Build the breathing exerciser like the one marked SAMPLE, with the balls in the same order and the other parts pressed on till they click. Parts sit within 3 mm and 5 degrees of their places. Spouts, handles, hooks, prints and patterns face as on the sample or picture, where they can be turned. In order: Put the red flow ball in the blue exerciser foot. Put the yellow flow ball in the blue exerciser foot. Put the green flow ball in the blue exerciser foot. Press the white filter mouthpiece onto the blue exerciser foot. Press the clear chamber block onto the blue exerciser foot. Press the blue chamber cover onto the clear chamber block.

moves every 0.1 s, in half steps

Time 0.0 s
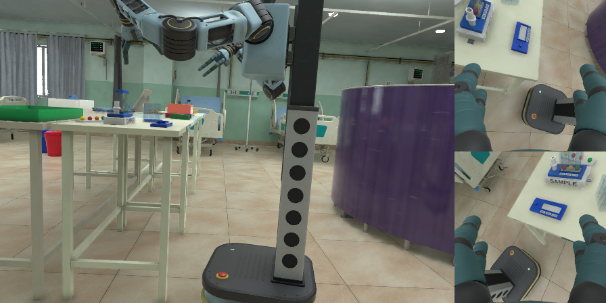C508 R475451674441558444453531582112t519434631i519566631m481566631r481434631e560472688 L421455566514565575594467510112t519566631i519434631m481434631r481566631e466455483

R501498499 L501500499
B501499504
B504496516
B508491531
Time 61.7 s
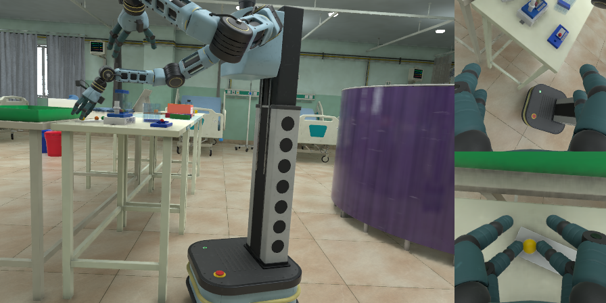C508 R335516630447584494489500599038t519473631i519527631m481515631r481483631e435465663 L421455528478565573578467553112t519566631i519434631m481434631r481566631e500455475

R515446492501488499500e501494514
R530430485503480497500e504494522
R558428466505470494500
R583438451507464493500
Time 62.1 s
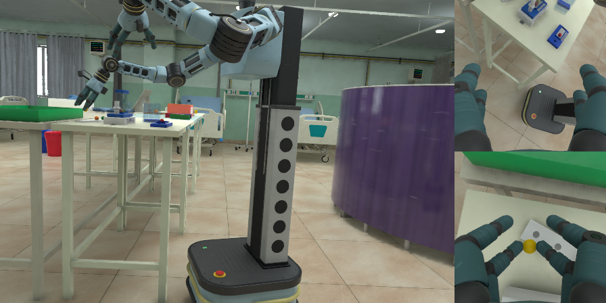C508 R341505626449586490477498597038t519473631i519527631m481515631r481483631e436464667 L422455528478565573578467553112t519566631i519434631m481434631r481566631e500455475

R601460438505462491500
R609476432505460491500
R613492430505460491500
R618502434505460491500
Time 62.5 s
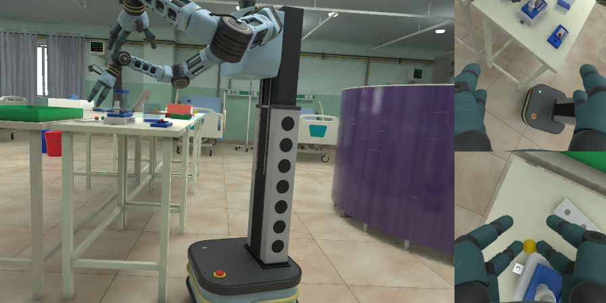C508 R360501614456588482455496589038t519473631i519527631m481515631r481483631e440465674 L422455528478564573578467553112t519566631i519434631m481434631r481566631e500455475

R621506445505460491500
R626508458507460490500
R629510480507460490500e533506541
R630510503507460490500
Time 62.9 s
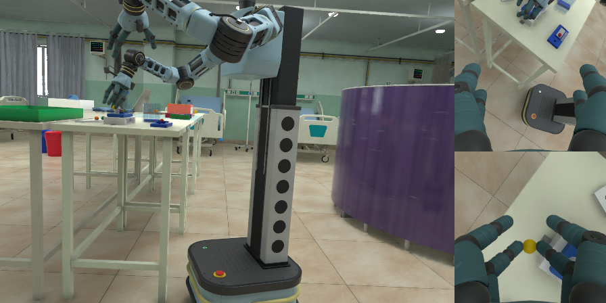C508 R381502608465591476436495576038t519473631i519527631m481515631r481483631e445467680 L422455528478564573578467553112t519566631i519434631m481434631r481566631e500455475

R627510530505460491500
R620510553505460491500
R609510573505460488500
R599510588505460488500
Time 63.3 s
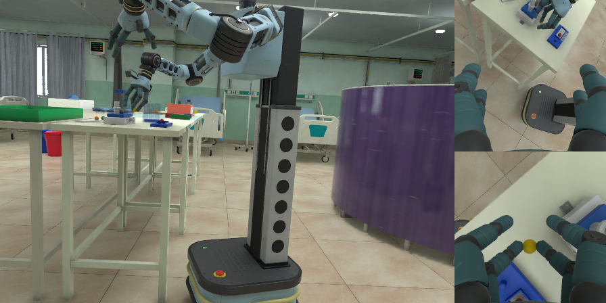C508 R401504617475593472419496559038t519473631i519527631m481515631r481483631e454461694 L422455528478564573578467553112t519566631i519434631m481434631r481566631e500455475

R592508595507460490500
R585508597505460491500
R579510592505462491500
R572514585505466491500
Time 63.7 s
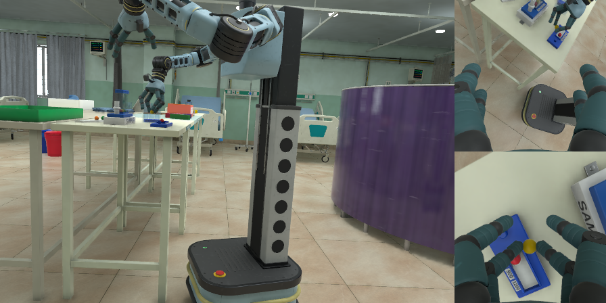C508 R416506633486595471408498539038t519473631i519527631m481515631r481483631e465436708 L422455528478564573578467553112t519566631i519434631m481434631r481566631e500455475

R561518575507472493500
R551522563505476494500
R536530544
R524534527
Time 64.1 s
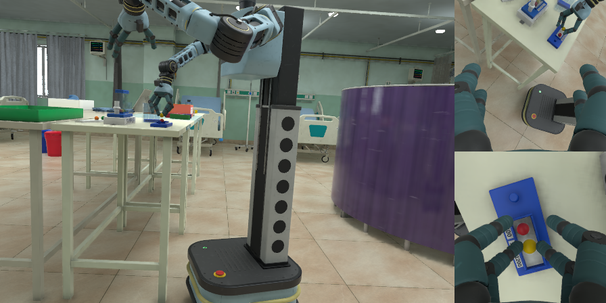C508 R424510642492596472404500527038t519473631i519527631m481515631r481483631e469418709 L422455528478564573578467553112t519566631i519434631m481434631r481566631e500455475

R512532514
R506524505
R503514503
R501506501
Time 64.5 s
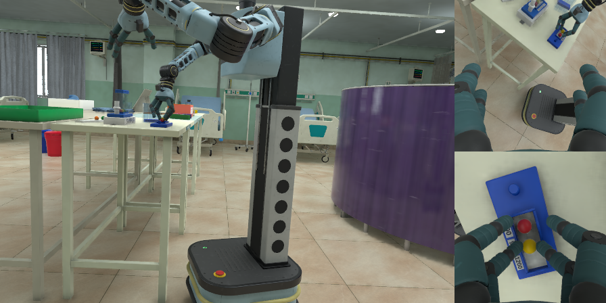C508 R425515644492596472404500527038t519473631i519527631m481515631r481483631e468419709 L421455528478565573578467553112t519566631i519434631m481434631r481566631e500455475

hold
hold
Rm500495499r500504499
Rm500498500r500501500
Rt500499500i500501500m500501500r500499500
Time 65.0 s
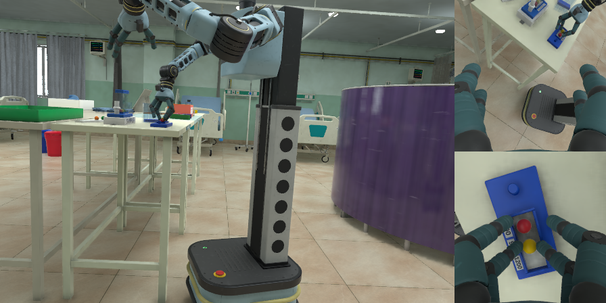C508 R424515644492596472404500527038t519473631i519527631m481515631r481483632e468420709 L421455528478565573578467553112t519566631i519434631m481434631r481566631e500455475

Rt500496500i500504500m500503500r500497500
Rt500494500i500506500m500505500r500495500
Ri500505500m500516500r500486500
Rt500499500i500502500m500514500r500488500
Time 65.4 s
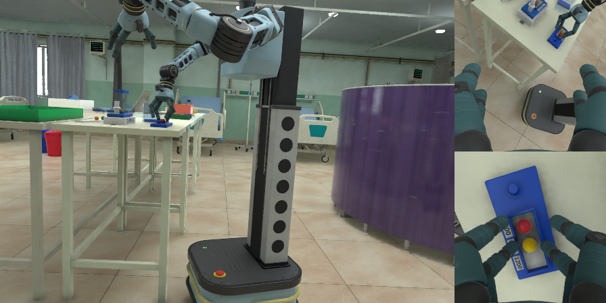C508 R424515644492596472404500527048t519467631i519532631m481524632r481474632e468420709 L422455528478565573578467553112t519566631i519434631m481434631r481566631e500455475

hold
hold
hold
R503484500t500505500i500495500m500496500r500504500
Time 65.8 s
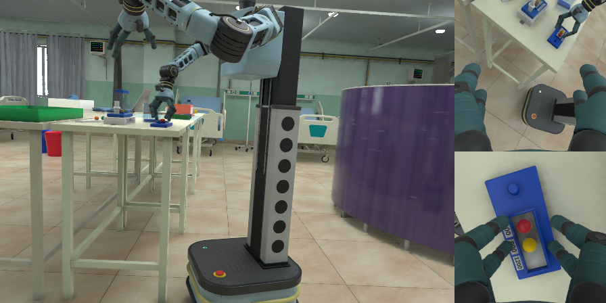C508 R424515644492596472404500527047t519468631i519532631m481531632r481469632e468420709 L421455528478565573578467553112t519566631i519434631m481434631r481566631e500455475

R500468500t500505499i500493499m500492498r500508498
R493438502499510501500t500504500i500496500m500496500r500504500
R483416504499520501500t500506499i500491498m500490498r500510498
R462398509499530501500t500501500i500501500m500501500r500499500
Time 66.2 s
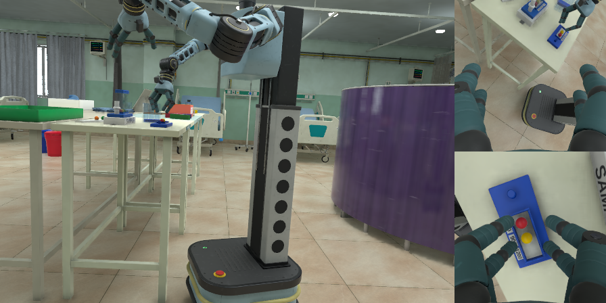C508 R422504644490596472406500533033t519475631i519524630m481523630r481476631e471412708 L421455528478565573578467553112t519566631i519434631m481434631r481566631e500455475

R441394514499536501500t500499500i500502500
R417400522497538503500
R401412525497538503500
R388426527497538503500
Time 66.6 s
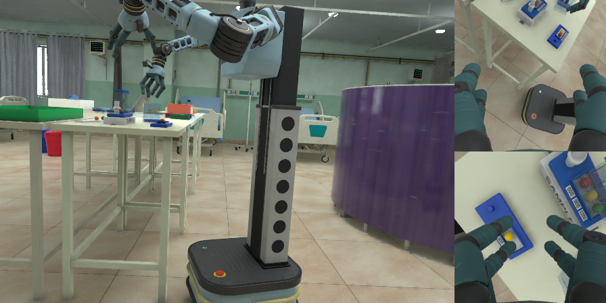C508 R408487648483595474415499553038t519473631i519527631m481527631r481473631e473408708 L422455528478565573578467553112t519566631i519434631m481434631r481566631e500455475

R384438526497538503500
R391452524497536503500e453588503
R404462528497534503500e454556493
R411472529497532503500e455490478
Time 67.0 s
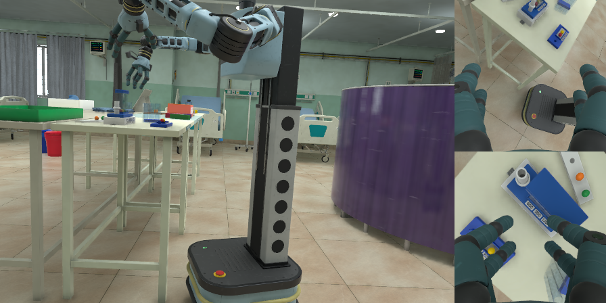C508 R389479652477595477428500570038t519473631i519527631m481527631r481473631e466420708 L421455528478565573578467553112t519566631i519434631m481434631r481566631e500455475

R399476530499534504500e443436456
R384480526499536504500
R372492524499538504500
R369510524497538506500
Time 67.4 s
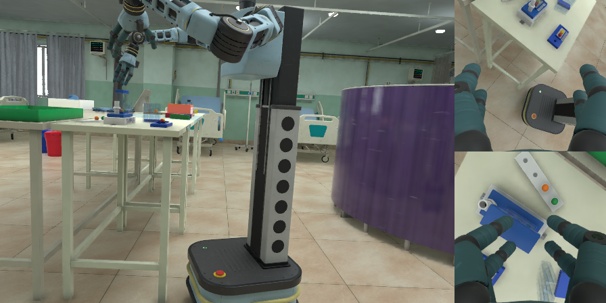C508 R369476658472594482445500583038t519473631i519527631m481527631r481473631e455409699 L422455528478565573578467553112t519566631i519434631m481434631r481566631e500455475

R376540525499538507500
R391566524499538507500
R416590521499538507500
R438602517499536507500
